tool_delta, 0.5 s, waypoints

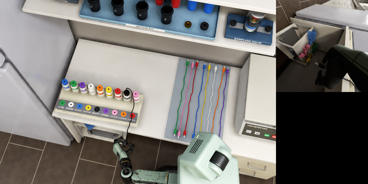R -98 1895 519, 45 44 78, -88 4 48, 18, tips 22 30 129, 23 83 131, 8 53 90, -14 48 80. Base. Camera 2530, -2 91 41, 100 2 0

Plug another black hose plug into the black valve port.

R500500500500500500492t500505500i501493500m500500500r500500500
